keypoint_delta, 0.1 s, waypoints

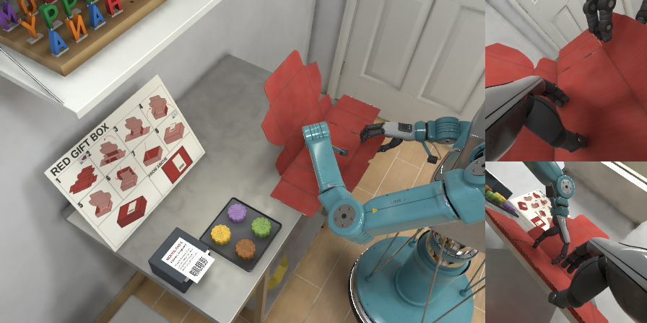R 406 1066 880, -56 82 14, -80 -57 19, 48, tips 15 13 125, 21 77 125, 4 76 125. L 238 1100 877, 0 100 1, -20 1 -98, 69, tips 15 -4 125, 22 -89 125, 4 -89 125. Base. Camera 1116, 0 80 60, 100 0 0

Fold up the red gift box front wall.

R459472526488490504514508499t501505500i500500499m500500500 L500507500500500494502501502t500497500i500500500m500494501 B501500499
